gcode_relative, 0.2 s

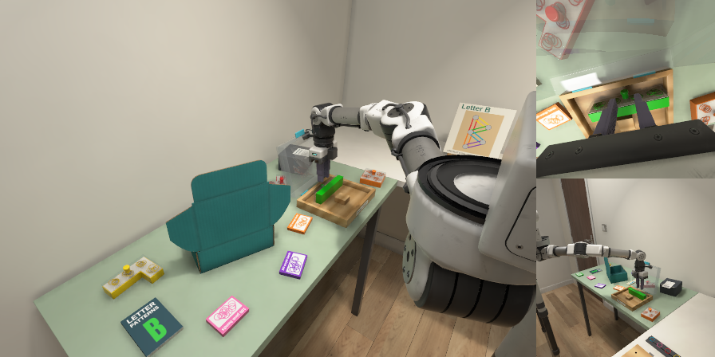R 684 -515 74, -7 -1 -100, -1 -100 1, 30. Base. Camera 255 317 599, 55 -67 -50, -78 -62 -2

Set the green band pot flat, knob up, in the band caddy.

G91 G1 X0.8 Y0.5 Z-9.1
